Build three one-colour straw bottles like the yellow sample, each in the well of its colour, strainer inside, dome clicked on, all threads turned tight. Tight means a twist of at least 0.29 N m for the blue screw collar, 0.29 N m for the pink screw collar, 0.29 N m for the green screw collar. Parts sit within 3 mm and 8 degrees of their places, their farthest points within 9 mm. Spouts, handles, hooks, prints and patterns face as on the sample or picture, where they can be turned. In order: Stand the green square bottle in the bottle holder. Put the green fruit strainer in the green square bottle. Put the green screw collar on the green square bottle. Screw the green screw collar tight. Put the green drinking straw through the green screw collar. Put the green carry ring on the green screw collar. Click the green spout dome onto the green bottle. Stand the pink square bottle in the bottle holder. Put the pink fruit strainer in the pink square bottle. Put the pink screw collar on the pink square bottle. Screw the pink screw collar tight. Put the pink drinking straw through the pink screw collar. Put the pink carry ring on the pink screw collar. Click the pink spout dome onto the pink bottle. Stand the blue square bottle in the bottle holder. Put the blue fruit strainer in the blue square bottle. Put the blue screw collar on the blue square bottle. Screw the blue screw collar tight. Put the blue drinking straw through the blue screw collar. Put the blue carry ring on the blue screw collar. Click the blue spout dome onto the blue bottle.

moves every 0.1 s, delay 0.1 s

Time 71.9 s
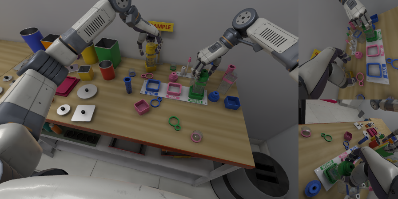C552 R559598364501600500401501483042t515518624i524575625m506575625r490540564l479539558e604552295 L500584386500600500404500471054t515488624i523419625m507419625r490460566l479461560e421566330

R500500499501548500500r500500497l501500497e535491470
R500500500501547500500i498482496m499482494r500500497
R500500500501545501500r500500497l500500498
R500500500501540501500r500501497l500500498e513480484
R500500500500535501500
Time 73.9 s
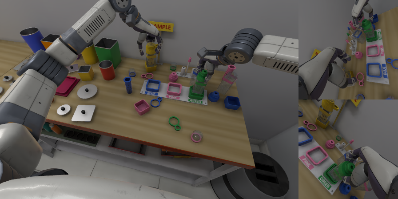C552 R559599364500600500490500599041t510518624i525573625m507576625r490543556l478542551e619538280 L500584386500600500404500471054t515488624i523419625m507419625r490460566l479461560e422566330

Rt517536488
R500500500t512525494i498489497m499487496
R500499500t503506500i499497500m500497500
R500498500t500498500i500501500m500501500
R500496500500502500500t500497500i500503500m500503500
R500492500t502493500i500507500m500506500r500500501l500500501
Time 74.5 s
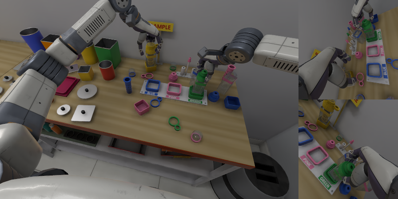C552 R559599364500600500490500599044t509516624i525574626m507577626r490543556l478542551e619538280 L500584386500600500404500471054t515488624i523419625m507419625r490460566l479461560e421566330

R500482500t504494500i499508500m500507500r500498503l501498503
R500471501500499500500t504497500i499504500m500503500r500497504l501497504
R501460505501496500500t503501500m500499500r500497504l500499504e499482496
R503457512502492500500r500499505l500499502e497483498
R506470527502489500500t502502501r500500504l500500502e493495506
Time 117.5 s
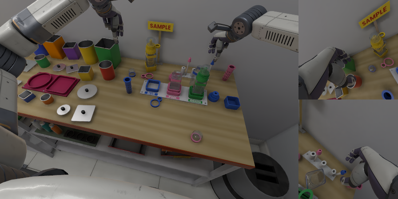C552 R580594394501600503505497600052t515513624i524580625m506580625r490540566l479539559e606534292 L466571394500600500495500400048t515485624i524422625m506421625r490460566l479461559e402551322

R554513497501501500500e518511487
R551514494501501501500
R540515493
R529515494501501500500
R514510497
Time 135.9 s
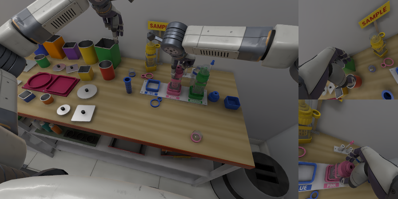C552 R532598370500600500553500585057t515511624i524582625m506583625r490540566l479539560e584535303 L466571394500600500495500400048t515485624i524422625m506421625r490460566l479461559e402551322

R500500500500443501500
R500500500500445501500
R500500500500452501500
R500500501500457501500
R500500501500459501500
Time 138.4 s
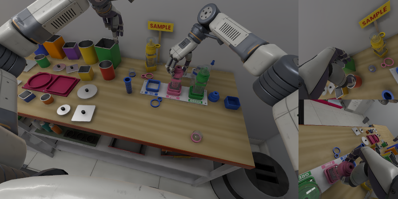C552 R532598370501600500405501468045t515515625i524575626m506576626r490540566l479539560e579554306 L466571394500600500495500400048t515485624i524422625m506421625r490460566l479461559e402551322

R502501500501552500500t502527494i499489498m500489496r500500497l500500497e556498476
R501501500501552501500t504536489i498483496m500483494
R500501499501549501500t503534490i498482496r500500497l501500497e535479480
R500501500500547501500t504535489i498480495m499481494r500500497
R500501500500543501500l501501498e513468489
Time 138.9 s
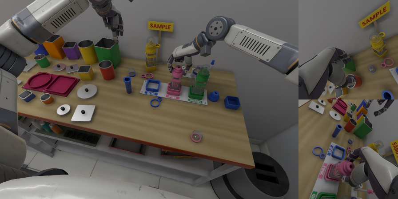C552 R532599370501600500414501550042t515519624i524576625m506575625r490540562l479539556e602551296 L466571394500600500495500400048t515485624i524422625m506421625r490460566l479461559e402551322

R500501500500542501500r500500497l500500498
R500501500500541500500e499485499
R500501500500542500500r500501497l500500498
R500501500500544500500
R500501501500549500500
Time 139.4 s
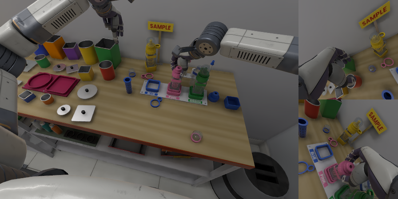C552 R532598369500600499469501595041t515519624i524575625m505575625r490541558l479540553e605540294 L466571394500600500495500400048t515485624i524422625m506421625r490460566l479461559e402551322

R499502501500554500500r500501498l500501499
R499502501500557500500e458493521
R500501501500558499500
R501501500500558499500t503535489r499501499l500501499
R501501500500556499500e451506517
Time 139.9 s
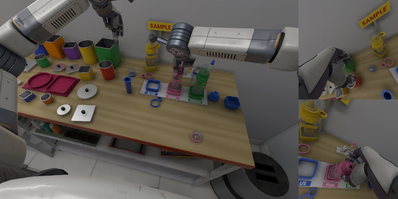C552 R532598370499600500559501580041t515518624i524575625m505575625r490542556l478541552e588536302 L466571394500600500495500400048t515485624i524422625m506421625r490460566l479461559e402551322

R501501500500549499500
R500501500500538499500
R500501499500522500500
R501501500500508500500
R501501500
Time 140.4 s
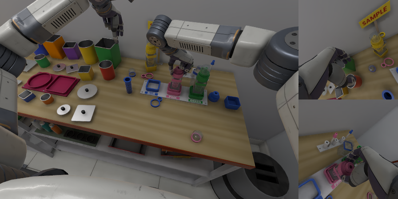C552 R532598369499600500596501528041t515518624i524575625m505575625r490542556l478542551e570540308 L466571394500600500495500400048t515485624i524422625m506421625r490460566l479461559e402551322

hold
Rt503534490i498482496m500484495r500501500
Rt501517497i499491499m500492498
Rt500499500i500501500m500500501r500499500
Rt500498500i500502500m500502500r500499500
Rt500496500i500504500m500504500
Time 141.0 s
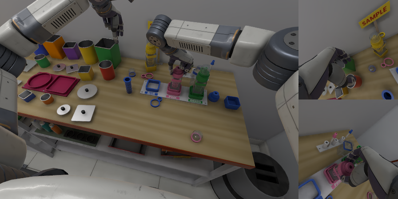C552 R532598370499600500596501527045t516516624i524576625m505576626r490542556l478542551e570540308 L466571394500600500495500400048t515485624i524422625m506421625r490460566l479461559e402551322

Rt500492500i500508500m500508500r500499502l500499502
Rt499493500i500505500m500506500r500499504l500499503
Rt499497500m501503500l501497504
Rt500501500r500499506l501499505
R499500500t500502500
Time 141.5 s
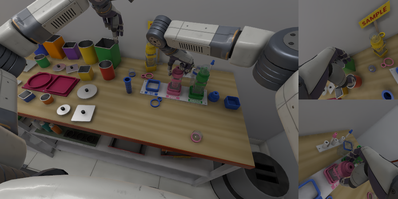C552 R532599370500600500596500528059t515509625i524583625m506583626r490541560l478539555e570540308 L466571394500600500495500400048t515485624i524422625m506421625r490460566l479461559e402551322

R499500501r500500504l500500503
R499500501500491500500r500500502
R499500501500477500500r500500502l500500502
R500500500500462500500e533489491
R501500500500451500500l501500501
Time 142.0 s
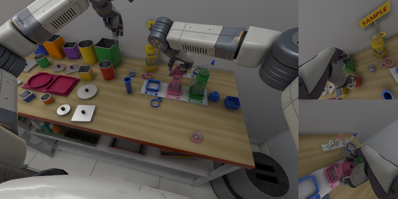C552 R532599370500600500588500547057t515511624i524583625m506583626r490540565l478539559e573539307 L466571394500600500495500400048t515485624i524422625m506421625r490460566l479461559e402551322

R501499499500445500500
R501500499500444500500e547497481
R500500500500444500500
R500500500500443501500
R500500500500447501500e532505482
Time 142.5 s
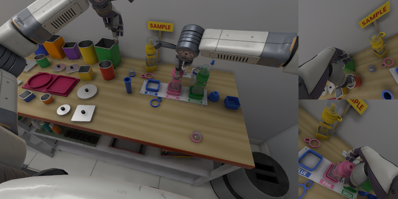C552 R532599370501600499512500599057t515511624i524583625m506583626r490540566l479539560e595537299 L466571394500600500495500400048t515485624i524422625m506421625r490460566l479461559e402551322

R501500500500452501500
R500499501500457501500
R500500501500459501500
R500500501500459501500
R500500501500458500500
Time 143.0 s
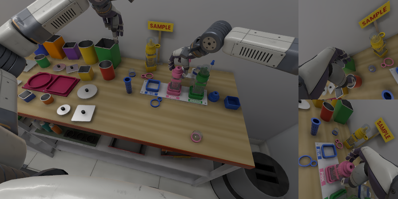C552 R532599370500600500436501577057t515511624i524583625m506583626r490540566l479539560e605542294 L466571394500600500495500400048t515485624i524422625m506421625r490460566l479461559e402551322

R500500500500456500500e486532510
R500501500500452500500
R500502500500448500500
R499500500501446500500
R499500500500450500500
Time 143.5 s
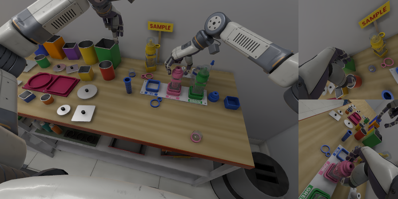C552 R532599370500600500400500506057t515511624i524583625m506583626r490540566l479539560e596556300 L466571394499600500495500400048t515485624i524422625m506421625r490460566l479461559e402551322

R499499500500457500500
R500499500500473500500
hold
hold
hold
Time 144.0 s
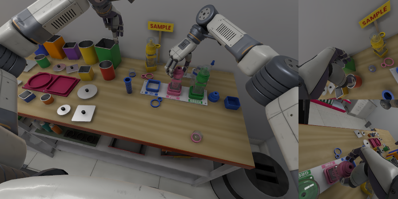C552 R532599370499600500410499456057t515511624i524583625m506583626r490540566l479539560e575555307 L466572394500600500495500400048t515485624i524422625m506421625r490460566l479461559e402551322

hold
R500499500t500505500i500495500m500495500
R501499499
Rt500505500i500495500m500495500
R501500500500502500500t500504500i500495500m500494500
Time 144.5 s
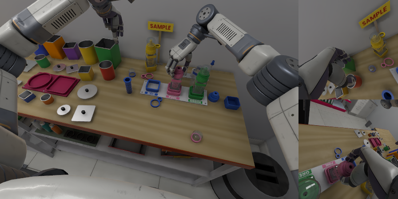C552 R532599369500600500410500457049t515515625i524578625m506578626r490540566l479539560e576555307 L466571394500600500495500400048t515485624i524422625m506421625r490460566l479461559e402551322

R500500500500513500500t500504500i500495500m500494500e521498495
R500500500500528499500t500499500i500495500m500500499
R502501500500542499500t500507499i499497500m500497499
R502501500500550500500t502522496i499492499m500490497r500500497l500500498
R501501500501552501500t503534490i498486496m499483495e548495476
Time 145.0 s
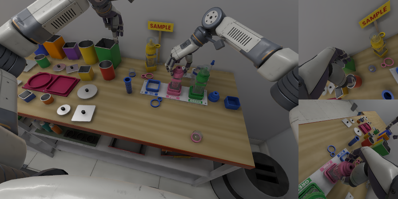C552 R532599370501600500400501498044t515516624i524575626m506576625r490540566l479539560e589555303 L466571394500600500495500400048t515485624i524422625m506421625r490460566l479461559e402551322

R500501500501550501500t504535489i498483495m499482494r500500497l501500497e538481479
R500501499501547501500t504535489i498481495m499480494r500500497
R500500499500543501500r500500497l501501497
R500500500500541500500r500500497e505471494
R500500501500541500500t503535489r500500497l500500498e497467498
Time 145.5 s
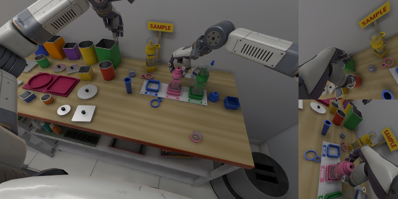C552 R532599370500600500431500572041t515519624i525574625m505575625r490540561l479540555e606547294 L466572394500600500495500400048t515485624i524422625m506421625r490460566l479461559e402551322

R500500500500541500500r500501497l500500498
R500501500500543500500e485478506
R499501500500548500500r500501498l500501498
R500501501501550500500
R500501501501545500500e469492515
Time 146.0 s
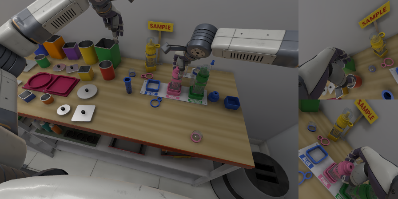C552 R532599369500600499500501600041t516518624i525574625m505575625r490541557l479540552e600534296 L466571394500600500495500400048t515485624i524422625m506421625r490460566l479461559e402551322

R500500501500537500500r499501499l500501499
R500500500500527500500
R500500500500520500500
R501500500500516500500r500502499
R500500500500516500500
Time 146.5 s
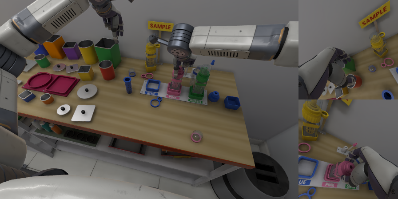C552 R532599369500600499551501586041t514519624i525574625m506575626r490542556l478542551e588532301 L466571394500600500495500400048t515485624i524422625m506421625r490460566l479461559e402551322

R500501500501516500500
R500501500501515499500e485498505
R501501500500516499500
R500501500500516500500t508535489i496482496m500480493
R501501500500516500500
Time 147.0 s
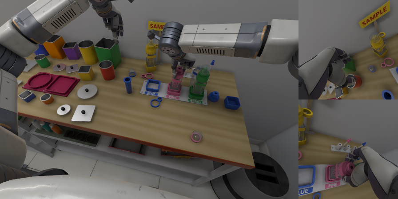C552 R532599370500600500572500569041t510519624i525573625m506576626r490543556l478542551e581532304 L466571394500600500495500400048t515485624i524422625m506421625r490460566l479461559e402551322

R501501500500515500500t512535489
R501501500500511500500t514536489
R500501499500508500500
R500500500500499500500t517536489
Rt518537488
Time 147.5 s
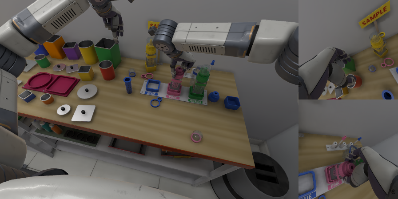C552 R532599370500600500583500556041t507518624i525573625m507576626r490543556l478542551e576534305 L466571394500600500495500400048t515485624i524422625m506421625r490460566l479461559e402551322

hold
R501500500
Rt518537488i496482495
Rt515530492i497486497m498483495
R501499500t506512499i499495499m499494499
R501498500t500499500i500501500m500501500
R501497500t500497500i500503500m501503500
R500494500t501496500i500505500m500505500
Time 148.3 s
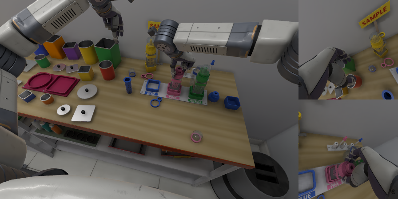C552 R532599370500600500581500559043t508516624i526573625m507576626r490543556l478542551e577534305 L466571394500600500495500400048t515485624i524422625m506421625r490460566l479461559e402551322

R499484500t504494500i499508500m500507500r500499502l500499501
R499474500t505497500i499505500m499502499r500498506l501498505
R502462503500495499500t504499500i499502500r500498504l500499504
R506456509501489498500t503502500r500498506l500499503e507476491
R515466522502485498500m500499500r500499505l500500502e510483492
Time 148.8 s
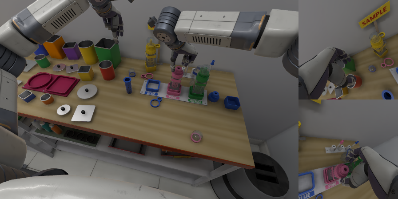C552 R532589370500600500580500560055t513511624i524581625m506581625r490541560l478540555e578529304 L466571394500600500495500400048t515485624i524422625m506421625r490460566l479461559e402551322

R523484534502484498500r500499505e511496495
R528504541502483498500r500500502l501500502e512510499
R529516542502483498500r500500501e512517501
R527525540502483499500i499500500l500500502e511521502
R526528537503483499500
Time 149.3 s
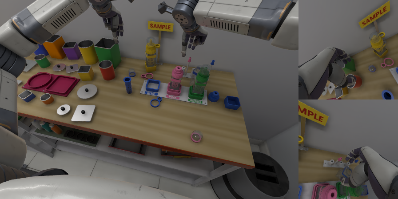C552 R543582387503600504560495580053t514513624i524581625m506581625r490540566l479540558e582528302 L466571394500600500495500400048t515485624i524422625m506421625r490460566l479461559e402551322

R519528528503485499500
R514526519503489499500
R506517510502494499500l501499501
hold
R499501500
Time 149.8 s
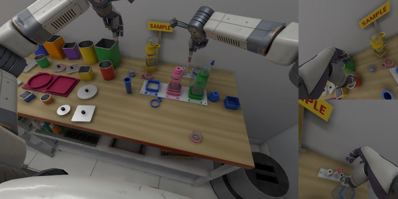C552 R552595400504600508541491591053t514513624i523581625m506581625r490540566l478539559e586538303 L466572394500600500495500400048t515485624i524422625m506421625r490460566l479461559e402551322

hold
hold
R499512500500499501500t501505500i500495500m500495500
R498521499500498501500
R499523499t500505500i500495500m500495500
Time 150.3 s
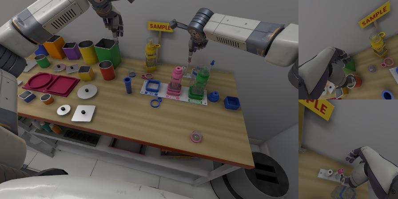C552 R552596400504600508540491591051t515514624i523580626m506579625r490540566l479539560e586539303 L466572394500600500495500400048t515485624i524422625m506421625r490460566l479461559e402551322

R500514500500499500500t500504500i500495500m500495500
R500508500t500503500i500495500m500495500
Rt500503500i500495500m500495500
Rt500503500i500495500m500495500
Rt500504500i500495500m500495500
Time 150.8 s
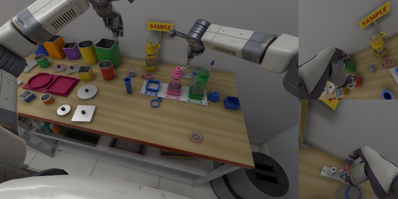C552 R552603399503600508539491592036t515520624i523571626m506571625r490540566l479539560e586543304 L466571394500600500495500400048t515485624i524422625m506421625r490460566l479461559e402551322

Rt500504500i500495500m500495500
Rt500504500i500495500m500495500
Rt500504500i500494500m500495500
Rt500504500i500494500m500495500
Rt500504500i500494500m500495500
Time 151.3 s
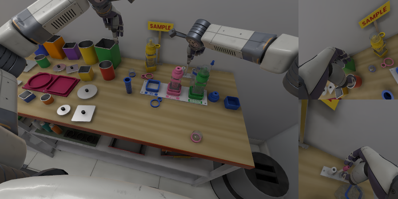C552 R552603399503600508539491592022t515526624i523563626m506563625r490540566l479539560e586543304 L466572394500600500495500400048t515485624i524422625m506421625r490460566l479461559e402551322

Rt500504500i500494500m500495500
Rt500504500i500494500m500495500
Rt500504500i500494500m500495500
Rt500505500i500495499m500495500
Rt500505500m500495500
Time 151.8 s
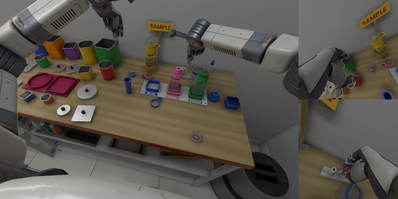C552 R552603399503600508539491592008t515532624i524554626m506555625r490540566l479539560e586543304 L466572394500600500495500400048t515485624i524422625m506421625r490460566l479461559e402551322

Rt500504499m500498499l500500499
R500497500t500508497i499497499m499497497r500500497l500500498
R500486500l501500497e499491500
R500472500500499500500t501508498i499494499m500494498r500500497e500483498
R499458499500496500500m500494498r500500497l501500497e504479495
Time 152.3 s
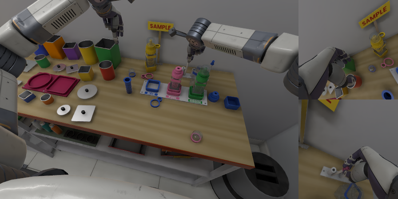C552 R552601399503600508539491592004t515534624i524552626m506554625r490540564l479539558e586542303 L466572394500600500495500400048t515485624i524422625m506421625r490460566l479461559e402551322

R498450497500492500500e507476493
R496450492500487500500r500500497l500500498
R491453485500483500500
R486459477499481500500i499497499r500501498l500501498
R482464471499481500500
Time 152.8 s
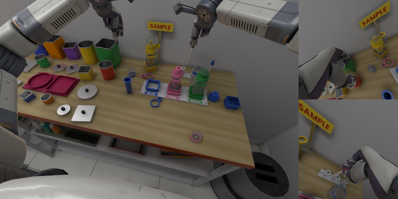C552 R550578396502600509522491597003t515533624i524550626m506553625r490540560l479539554e591530299 L466571394500600500495500400048t515485624i524422625m506421625r490460566l479461559e402551322

R478471466500481500500e519484484
R476477463500481500500r499501499l500501499e518486484
R474482461499481501500e516490486
R475487462499482501500
R480496469499485500500t500508498r500501499
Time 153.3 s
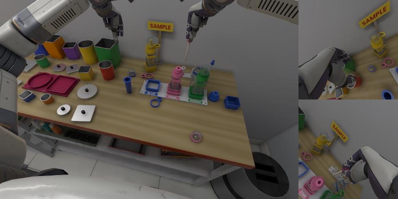C552 R539563379499600509489491599002t516534624i524550626m506553625r490541558l479541552e601523292 L466571394500600500495500400048t515485624i524422625m506421625r490460566l479461559e402551322

R486504479500489500500
R493505489
hold
R500500500499499500500
hold
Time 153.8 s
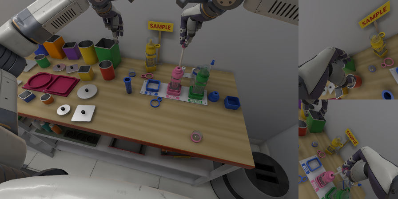C552 R532563369498600509473491596002t516534624i524550626m506553625r490542557l479541552e605523289 L466571394500600500495500400048t515485624i524422625m506421625r490460566l479461559e402551322

hold
hold
R500501501
R499502501500500501500
R498503502499499501500
R499504502499499501500
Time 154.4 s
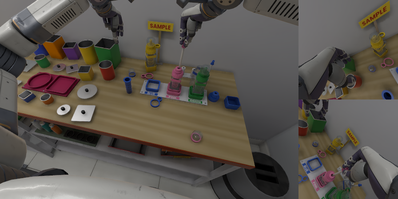C552 R532563369497600508472492596002t516534624i524550626m506553625r490542557l479541552e604524289 L466571394500600500495500400048t515485624i524422625m506421625r490460566l479461559e402551322

R500504501
hold
hold
R500501500
hold
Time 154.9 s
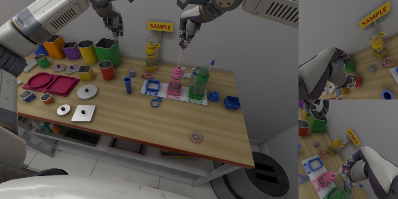C552 R532564370496600507471492596002t516534624i524550626m506553625r490542557l479541552e604525290 L466571394500600500495500400048t515485624i524422625m506421625r490460566l479461559e402551322

hold
R500502500
R500503500
R500507500
R500510500
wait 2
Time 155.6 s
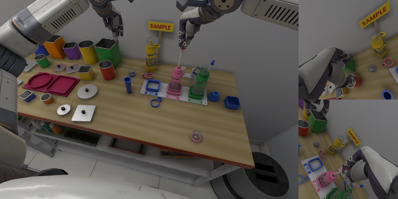C552 R531565370496600508471492595002t516534624i524550626m506552625r490542557l479541552e605525290 L466571394500600500495500400048t515485624i524422625m506421625r490460566l479461559e402551323

R501508501
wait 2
R501516501t500513496i498494498m500494498
R501524501t501520493i497491496m499491496
R502523501t502522492i497490496m499490495r500501499l500501499
Rt502521492i497490495
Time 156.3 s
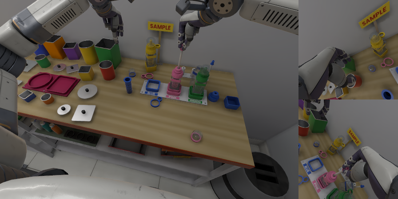C552 R531567370496600509471491595000t515535624i524549625m505552625r490542557l479541552e605527291 L466571394500600500495500400048t515485624i524422625m506421625r490460566l479461559e402551323

hold
hold
hold
hold
R501526501r500501499e501506501
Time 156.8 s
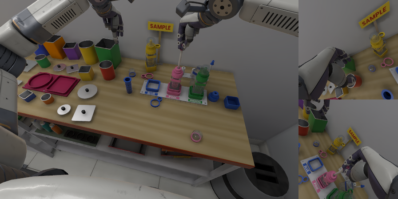C552 R532568370496600509471490595000t516538623i525549625m505553625r490543557l478542551e605527291 L466571394500600500495500400048t515485624i524422625m506421625r490460566l479461559e402551323

R501536501t501518493e502511502
R501547501e503516503
R502553502t501518493
R502552501
R502547500
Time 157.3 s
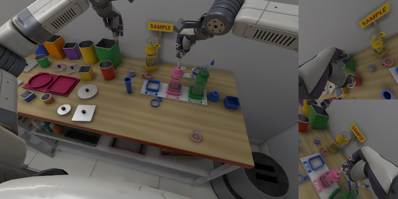C552 R532579371496599509471490595000t519542622i525549625m505551623r490543556l478542551e606530292 L466571394500600500495500400048t515485624i524422625m506421625r490460566l479461559e402551323

R501545500
R501545501
R501538501
R501528502
hold
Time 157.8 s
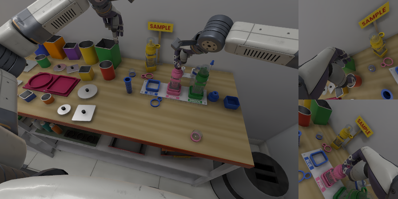C552 R532590370496600509471491595000t522542622i526550625m505546621r490544556l478542551e607537293 L466571394500600500495500400048t515485624i524422625m506421625r490460566l479461559e402551323

hold
hold
hold
R501509502
R501501502
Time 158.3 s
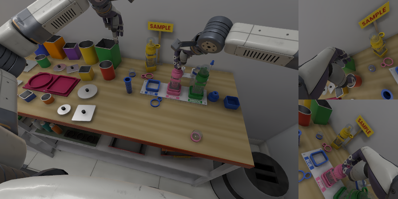C552 R532590370496600508471491595000t522542622i526550625m505546621r490544556l478542551e607537293 L466571394500600500495500400048t515485624i524422625m506421625r490460566l479461559e402551323

R500500503e499496500
R500501502e499496500
hold
hold
hold
